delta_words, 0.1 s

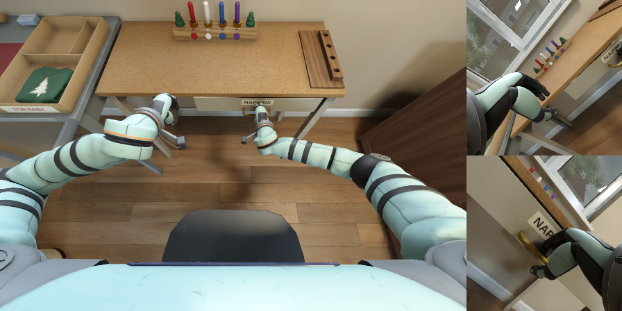R 102 589 430, 0 81 58, 0 -58 81, 31, tips 12 15 104, 18 62 106, 2 56 105. L -169 393 287, 0 94 34, -2 34 -94, 27, tips 13 -19 104, 18 -59 105, 3 -59 105. Base. Head 0 55. Camera 1256, 0 93 37, 100 0 0

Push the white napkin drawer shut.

R right 1 up 1 away 1 tipnear 1 open 4t500501500i500501500m501509501 L right 0 open 1t500500500i500500500m500500500 B500500500
